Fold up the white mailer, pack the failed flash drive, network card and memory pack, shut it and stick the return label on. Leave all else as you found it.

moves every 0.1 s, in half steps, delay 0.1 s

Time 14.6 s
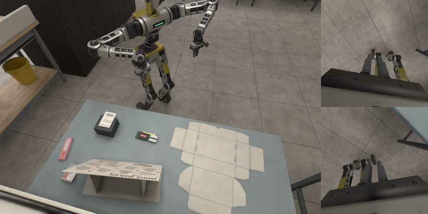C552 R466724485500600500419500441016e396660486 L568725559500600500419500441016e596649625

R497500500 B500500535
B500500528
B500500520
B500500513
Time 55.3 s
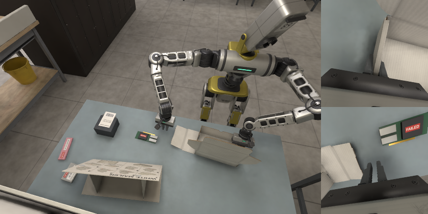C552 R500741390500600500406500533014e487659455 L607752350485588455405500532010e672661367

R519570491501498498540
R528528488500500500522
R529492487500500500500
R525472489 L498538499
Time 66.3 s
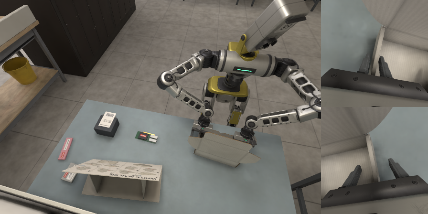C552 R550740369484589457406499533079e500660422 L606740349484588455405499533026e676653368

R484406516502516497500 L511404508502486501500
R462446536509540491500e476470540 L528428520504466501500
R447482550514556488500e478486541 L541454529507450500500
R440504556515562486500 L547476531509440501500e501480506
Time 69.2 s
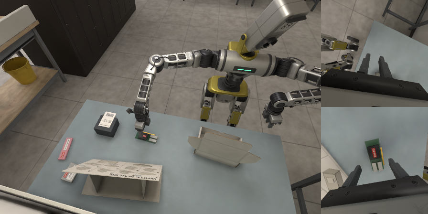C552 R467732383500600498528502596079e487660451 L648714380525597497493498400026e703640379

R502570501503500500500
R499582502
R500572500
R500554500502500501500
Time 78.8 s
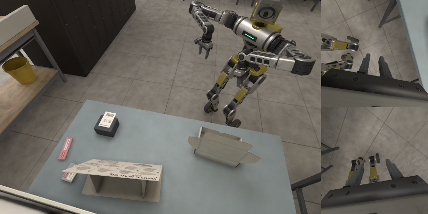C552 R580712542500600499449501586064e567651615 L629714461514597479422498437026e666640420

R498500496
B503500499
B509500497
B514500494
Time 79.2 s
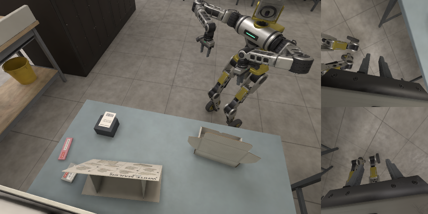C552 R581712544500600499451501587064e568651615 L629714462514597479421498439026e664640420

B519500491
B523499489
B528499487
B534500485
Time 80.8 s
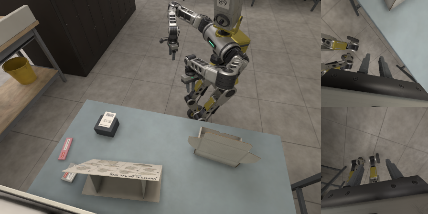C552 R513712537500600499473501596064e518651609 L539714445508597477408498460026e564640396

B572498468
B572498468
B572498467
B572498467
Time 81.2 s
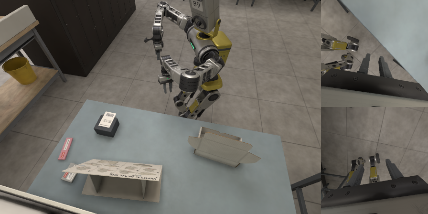C552 R484712539500600499483501599064e496651610 L501714445506597476405498469026e521640393

B571498468
B570498469
B569498469
B567498470
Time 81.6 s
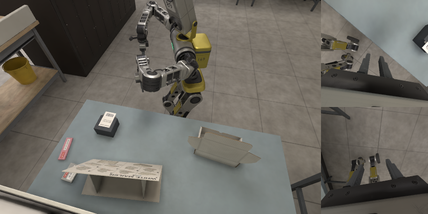C552 R456712543500600499493501600064e475651613 L463714448504597475402498479026e478640395

B564498471
B562498472
B559499473
B556499475
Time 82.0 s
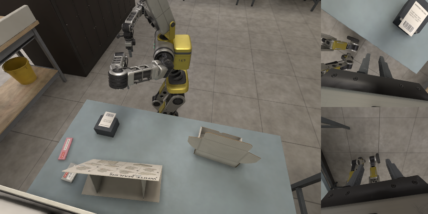C552 R431712550500600499502501600064e457651618 L430714455501597475401498488026e440640400

B552499477
B548499479
B544499480
B540499482
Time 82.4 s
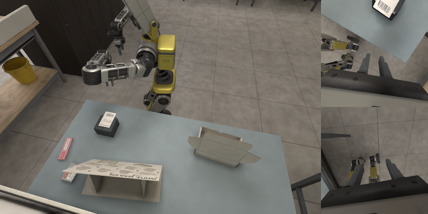C552 R412712557500600499510501600064e442651623 L403714462500597475400498495026e409640407

B535500484
B530500486
R501498498 B526500489
B521500491
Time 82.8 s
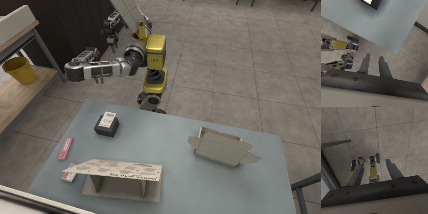C552 R399712563500600500515501599064e432651627 L385714468498597475400498500026e388640413

B515500493
B510500495
hold
hold
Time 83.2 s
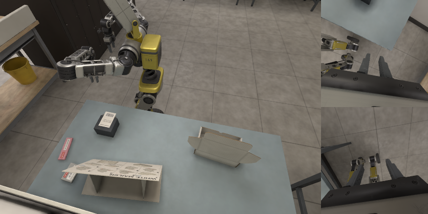C552 R393712565500600500517501599064e428651629 L377714472498597475400498503026e379640416

hold
hold
hold
hold
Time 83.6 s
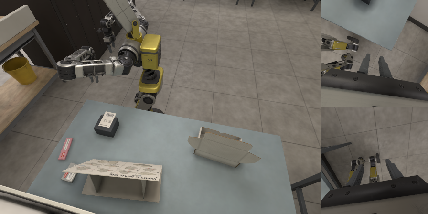C552 R393712565499600500517501599064e428651629 L377714471498597475400498503026e379640416

hold
L488506462500500500540
L474514423498500499540
L468518401498500499539
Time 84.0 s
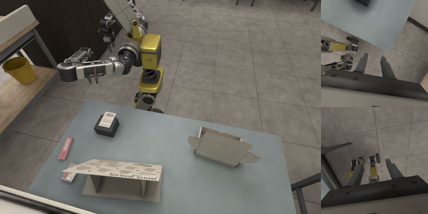C552 R393712566499600499517501599064e428651629 L375715466498597475400498503052e381641413

L466520397
L465520394e574534425
L463520390498500499500e573532436
L464520393497502498500e565536451
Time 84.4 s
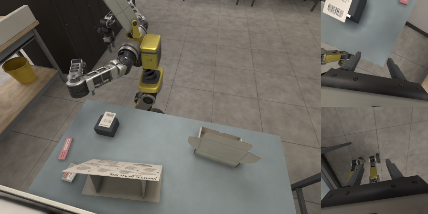C552 R393712565499600499517501599064e428651629 L367719443499597475400499503076e395649394

L464520393e561544460
L462520392497500500500e559538466
L463520390e549524476
L464518393497500500500
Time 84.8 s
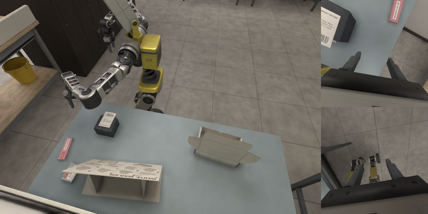C552 R393712565499600500517501599064e428651629 L359724419500596474400500503076e409657385

L464518393
L462520392
L462520392497502500500
L462518392496502502500
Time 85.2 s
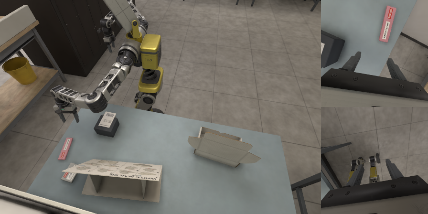C552 R393712565499600500517501599064e428651629 L351728394500596473400501503076e416661382

L461518396
L466516410
L474512427
L483506458
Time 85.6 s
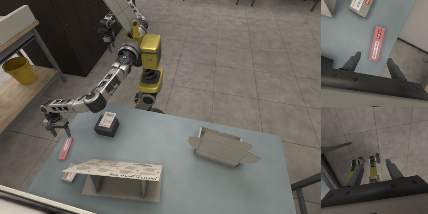C552 R393712565499600500517501599064e428651629 L344732371499596471400500504076e414661383

hold
hold
hold
hold
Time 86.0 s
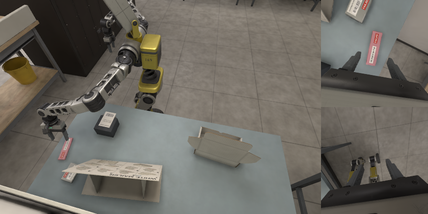C552 R393712565499600500517501599064e428651629 L343732369499596471400500504076e413661383

hold
L500534493
L502570484
L501580481498500499500
L499572487
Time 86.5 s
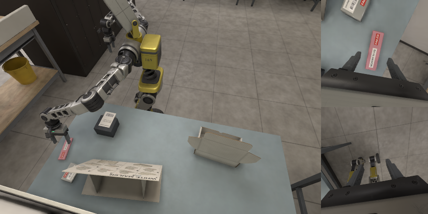C552 R393712565499600500517501599064e428651629 L343742367499596471400500504076e411662384

L500556490499500502500
L500536490
L499516494
hold
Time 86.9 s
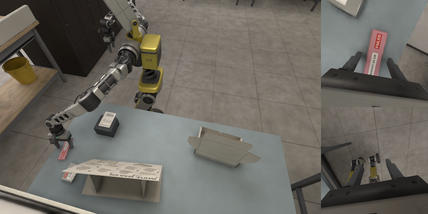C552 R393712565499600500517501599064e428651629 L343753364499595470400500503076e406665386

hold
hold
L500500500500500500465
hold
hold
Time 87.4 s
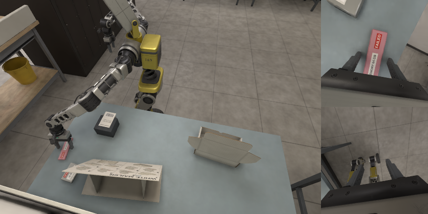C552 R393712565499600500517501599064e428651629 L343753365499595470400500504065e406665386

L500500500500500500496
L501494498
L503458495
L508424486500502500500
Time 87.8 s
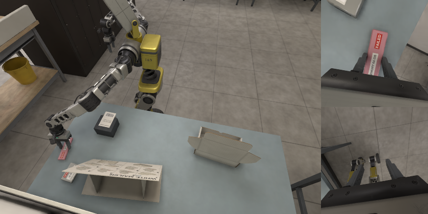C552 R393712565499600500517501599064e428651629 L343753364499595470400500504044e406665386

L529434449500510500500
L549464414501516498500
L557486396501518498500
L558492394500520500500
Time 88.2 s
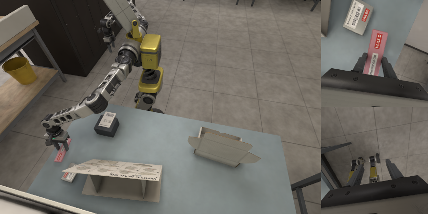C552 R393712565499600500517501599064e428651629 L349740354497596471401500510044e417663381

L560498395500520500500
L554506404500520500500
L535530437
L514550473497506500500
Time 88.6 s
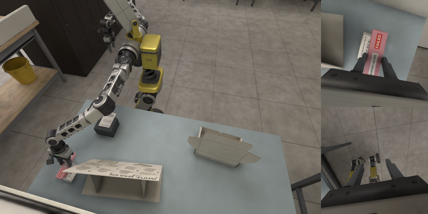C552 R393712565499600500517501599064e428651629 L362740331493596473403500525044e425664379

L500544493
L501530498
L502514501
L499504502
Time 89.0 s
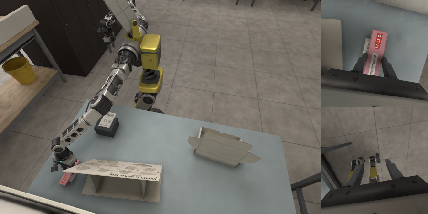C552 R393712565499600500517501599064e428651629 L364749327492596472404500528044e421665380

L499500502
hold
L500500500500500500540
L500500500500500500540
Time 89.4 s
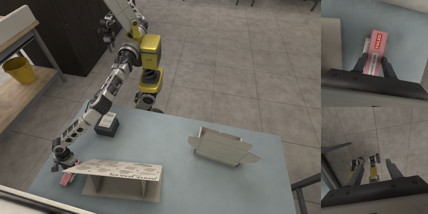C552 R393712565499600500517501599064e428651629 L364749327492596472404500528044e421665380

L500500500500500500540
L500500500500500500521
hold
hold
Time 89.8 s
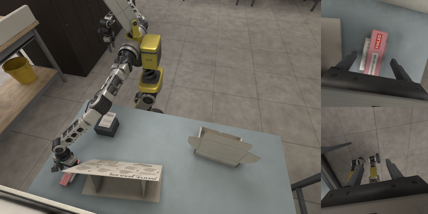C552 R393712565499600500517501599064e428651629 L363749327492596472404500528097e421665380

L500502500
L502514501
L503526500
L503520500
L500506500
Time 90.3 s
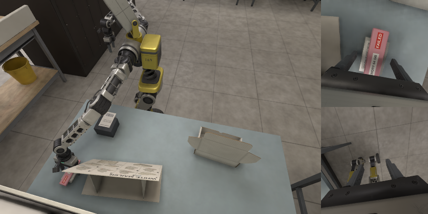C552 R393712565499600500517501599064e428651629 L364752327492596472404500528097e419666381

hold
hold
L500500500501500498469
hold
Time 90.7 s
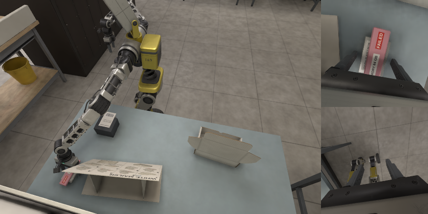C552 R393712565499600500517501599064e428651629 L364753327492596472404500528096e419666381

L500500500500500500500
hold
L500492500
L501458506500500500495
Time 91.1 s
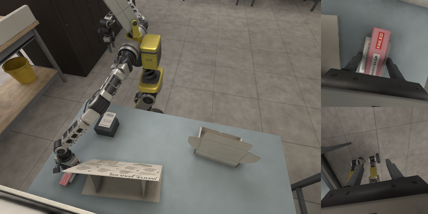C552 R393712565499600500517501599064e428651629 L364753327492596472404500528070e418666381

L502424518
L505426555500498500500
L507448593
L506464615500498500500
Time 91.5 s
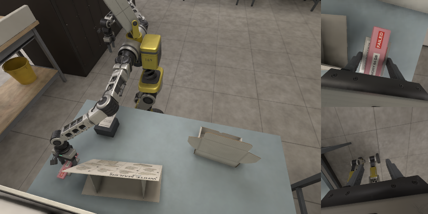C552 R393712565499600500517500599064e428651629 L365740336492596472404500527070e430665379

L509474622500496500500
L510478623
L510478623503498500500
L512478624
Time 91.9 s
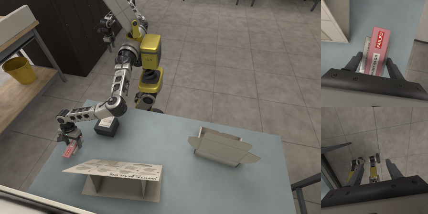C552 R393712565500600500517500599064e428651629 L366733362492595471403500525070e440664378

L511478626501496498500
L511478626e477502501
L509478625e467506501
L510478623504498498500
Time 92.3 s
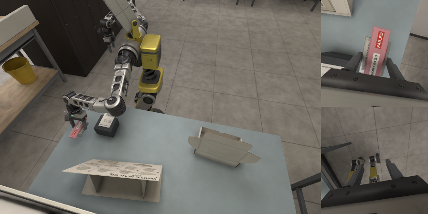C552 R393712565499600500517500599064e428651629 L369727393493595471403500523070e437664378

L512478624502496497500
L511478626
L511478626501498498500
L512478624
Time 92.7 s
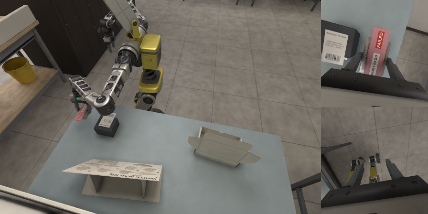C552 R393712565499600500517500599064e428651629 L371722416494596471402500521070e426663379

L512478624501498498500e388486543
L510478623501496498500e382482558
L510478623e383482571
L512476621501498498500e388484587
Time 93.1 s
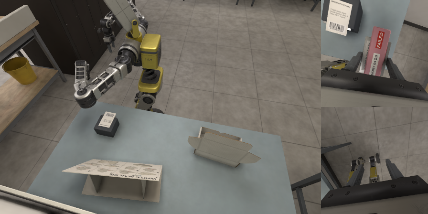C552 R393712565500600500517500599064e428651629 L373717447494596471402500519070e395660393

L510476620e399478597
L509480607501498498500e419476597
L507482586e443468582
L504490550e472472546
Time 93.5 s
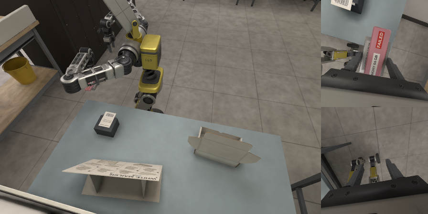C552 R393712566499600500517500599064e428651629 L375712468495596471402500518070e380656409

L501496516500498500500
hold
hold
hold
L500500500 B497500501
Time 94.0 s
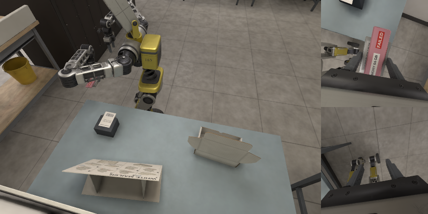C552 R393712565499600500517500599064e428651629 L376711472496596471401501517070e376652416

B492500503
B487500505
B482500507
B477500509
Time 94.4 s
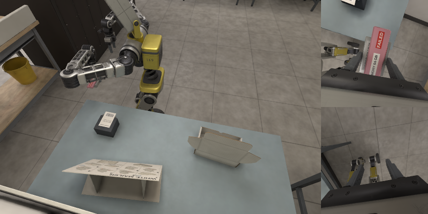C552 R396712564500600500516501599064e431651627 L380712470496596471401501516070e382653414

B472500511
B467499513
B462499515
B458499517
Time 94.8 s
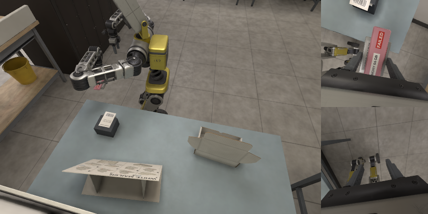C552 R407712560500600500512500599064e441651624 L394712465497596471401501512070e400653408

B454499519
B450499520
B446499521
B443499523
